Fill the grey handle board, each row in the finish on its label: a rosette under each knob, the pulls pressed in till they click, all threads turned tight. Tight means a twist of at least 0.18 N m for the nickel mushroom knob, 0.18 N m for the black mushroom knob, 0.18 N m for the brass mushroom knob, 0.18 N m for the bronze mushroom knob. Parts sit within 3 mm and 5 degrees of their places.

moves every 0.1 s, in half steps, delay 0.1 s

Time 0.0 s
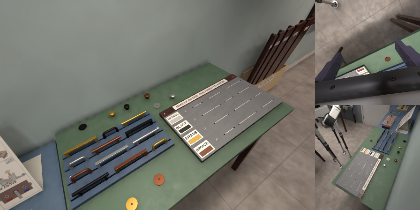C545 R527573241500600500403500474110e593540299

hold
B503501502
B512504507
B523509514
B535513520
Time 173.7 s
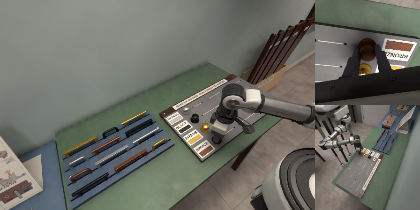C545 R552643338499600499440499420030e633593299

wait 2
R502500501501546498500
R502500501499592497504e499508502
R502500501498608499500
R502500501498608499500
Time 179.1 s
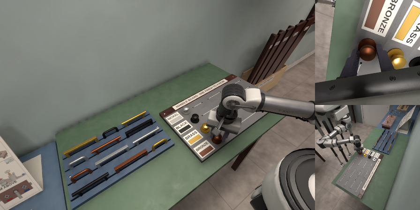C545 R552643338499600499405500533036e634586299

R500500500502390501500
R500500500502390501500
R500500500500388500500e502498501
R500500500500396500500
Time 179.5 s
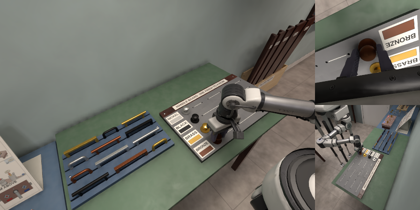C545 R552643338500600499412499452036e634585300

R500500500500436500500
R500500500500476500500
hold
hold
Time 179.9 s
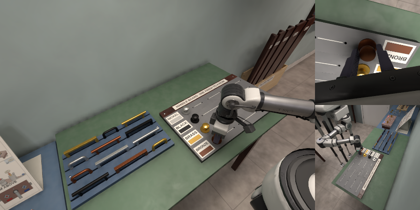C545 R552643338500600499446499416036e634585300

R500500500500548500483
R500500500500594500487e502508496
R500500500500610500500
R500500500500610500500
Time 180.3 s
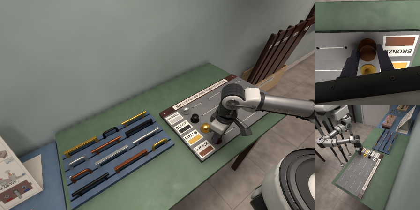C545 R552643338500600499421499439036e634585300

R500500500498612499500e500508500
R500500500498612499500
R502500501498612499500
R502500501498612499493
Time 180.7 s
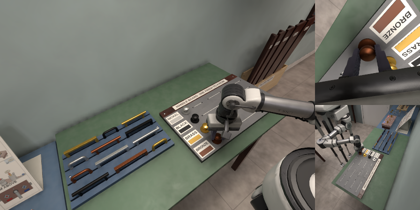C545 R552643338499600499401499517030e634587299

R502500501499612497500e499510502
R502500501499610497500
R503500499496610498500
R503500499496612498500
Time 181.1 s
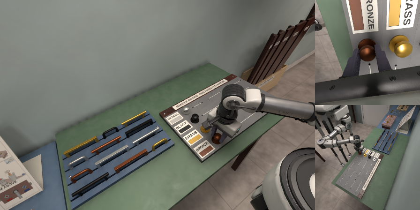C545 R552643338499600500446500584030e634588299

R503500499496612498500e499506502
R503500499496612498500
R503500499496612498500
R503500499496612498500e499508502
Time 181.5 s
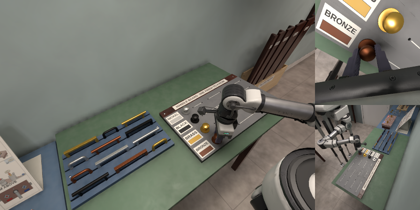C545 R552643338499600500526500596030e634589299

R503500499496612498500
R503498499496610498500
R503498499498610499500e500506500
R503498499498612499500
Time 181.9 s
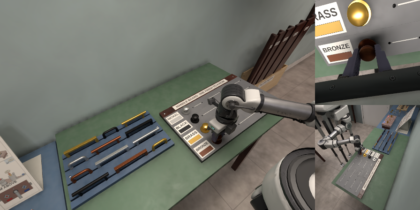C545 R552643338500600500589500546030e633590300

R503498499498612499500
R503498499498612499500e498512499
R503498499498612499500
R503498499498612499500
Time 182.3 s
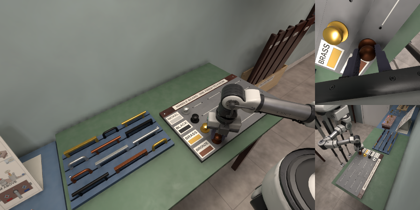C545 R552643338500600499593500465030e633593299

R501498498498612499500e497508501
R501498498498612499500
R501498498498610499500
R503498499496596498510e496510503
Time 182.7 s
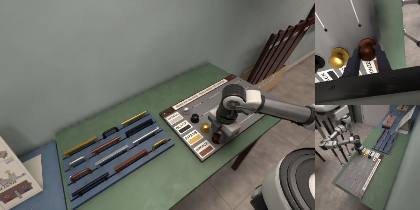C545 R552644338499600500536500407030e633595299

R503498499498520499506
R500498500498436499500
R500498500500396500500
R500498500500388500500
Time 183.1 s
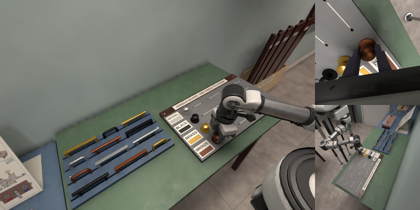C545 R552643338499600499520500402031e633595299

R501500498500388500500e502492501
R500500500500388500500
R500500500502388501500
R500500500502388501500
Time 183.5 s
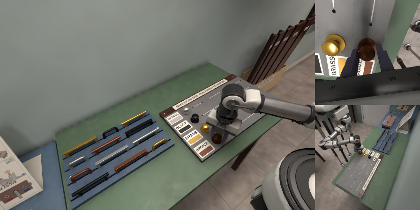C545 R552643338500600499586500449036e633593300

R500500500500388500500e502494501
R500500500500388500500
R500500500501388503500
R500500500501390503500
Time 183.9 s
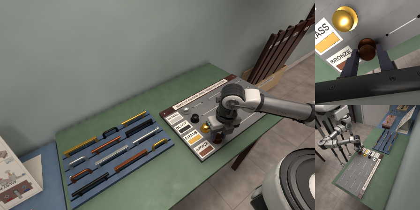C545 R552643338500600499595500530036e633591300

R500500500502390501500
R500500500500388500500e498498504
R500500500500388500500
R500500500502388501500
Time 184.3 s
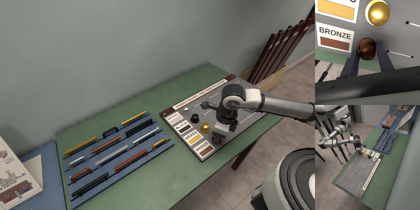C545 R552643338500600499542501591036e634589300

R500500500502388501500
R500500500500390500500
R500500500499390502500e500496500
R500500500499388502500
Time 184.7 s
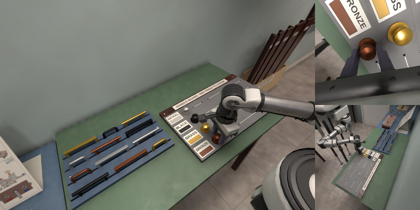C545 R552643338500600499461501592036e634587300

R500500500502388501500
R500500500502388501500
R500500500500390500500e499502502
R500500500500390500500
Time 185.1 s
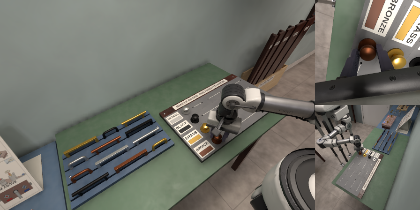C545 R552643338500600499405500532036e634586300

R500500500502388501500
R500500500502388501500
R500500500500388500500
R500500500500396500500e499500502
